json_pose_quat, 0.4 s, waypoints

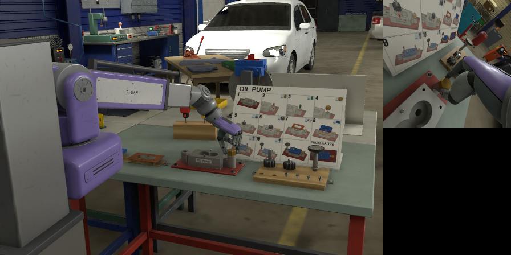R 637 -266 72, 1 0 -100, 17 -99 0, 6, tips 12 28 122, 17 67 123, 7 32 72, -8 28 66, -17 31 57. Base. Camera -775 -639 563, 90 34 -27, 34 -94 -3
{"arm": {"position": [0.637, -0.266, 0.072], "rotation": [0.002, -0.996, -0.086, -0.004], "gripper": 0.006, "thumb": [0.012, 0.028, 0.122], "index": [0.017, 0.067, 0.123], "middle": [0.007, 0.032, 0.072], "ring": [-0.008, 0.028, 0.066], "little": [-0.017, 0.031, 0.057]}, "base": [0.000, 0.000, 0.000]}

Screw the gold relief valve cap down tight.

{"arm": {"position": [0.636, -0.266, 0.071], "rotation": [0.002, -0.998, -0.056, -0.003], "gripper": 0.000, "thumb": [0.019, 0.046, 0.116], "index": [0.018, 0.049, 0.119], "middle": [0.007, 0.032, 0.071], "ring": [-0.008, 0.028, 0.064]}, "base": [-0.001, 0.000, 0.000]}
